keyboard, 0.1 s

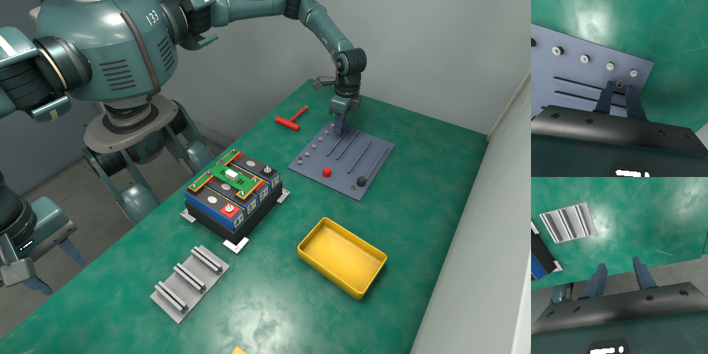R -335 434 210, 0 100 0, -59 0 -81, 46. L 205 593 750, 0 100 0, 53 0 85, 23. Base. Camera 1425, -3 73 68, 100 4 0

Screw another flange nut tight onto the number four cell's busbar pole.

L> f4
